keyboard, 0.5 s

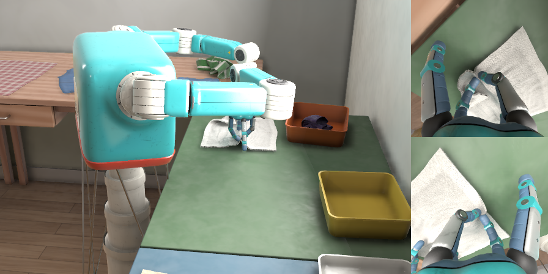R 115 704 1538, 0 100 0, -100 0 -5, 1, tips 0 -5 123, 83 0 118, 0 9 123, -78 0 121. L 143 706 1780, 0 100 0, 100 0 5, 1, tips 0 6 123, 77 0 122, 0 -9 123, -79 0 121. Base. Camera 1545, 0 42 91, 100 0 0

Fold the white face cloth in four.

R> d47 r76 s4 x1 index -5 0 3 L> d45 r76 s4 x1 ring 2 0 1
